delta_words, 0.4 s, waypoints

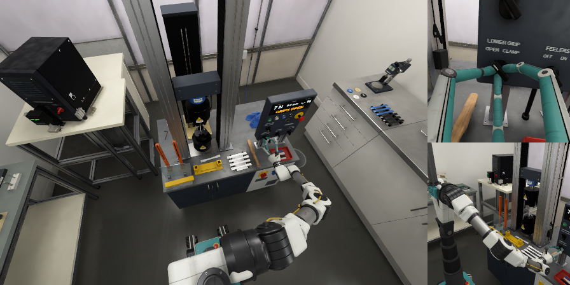R 379 1075 723, -24 0 97, 90 39 22, 9, tips 0 -12 197, 13 6 199, -6 1 196. Base. Head -15 57. Camera 1245, 0 84 54, 100 1 0

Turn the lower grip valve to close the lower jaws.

R up 4 tipnear 12 cw 1 tipleft 46 close 9t500503500i491496498m501502500 B500500500 E500499
